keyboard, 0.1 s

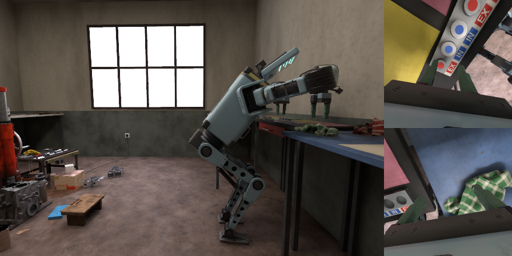R 695 52 1043, 0 100 0, -9 0 -100, 110. L 693 51 1491, 0 100 -1, -98 0 -22, 44. Base. Camera 921, 0 11 99, 100 0 0

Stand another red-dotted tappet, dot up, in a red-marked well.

L> a2 w19 q2
